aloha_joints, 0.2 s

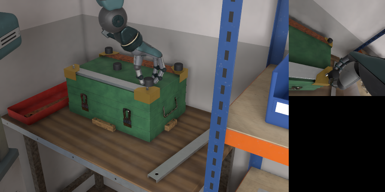R joints 58 47 125 -30 0, 323 -390 224, 0 0 -100, 53 -85 0, 24, tips 15 26 124, 22 65 126, 4 65 125. Torso joints 794. Base. Camera -583 -465 634, 88 9 -46, 9 -100 -1
[1.009, 0.828, 2.189, -0.520, 0.002, 0.25, 0.015, 0.026, 0.124, 0.022, 0.065, 0.126, 0.004, 0.065, 0.125, 0.794, 0.000, 0.000, 0.000]

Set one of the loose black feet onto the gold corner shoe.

[1.004, 0.832, 2.184, -0.519, -0.001, 0.10, 0.016, 0.035, 0.122, 0.021, 0.059, 0.124, 0.004, 0.063, 0.124, 0.794, 0.000, 0.000, 0.000]
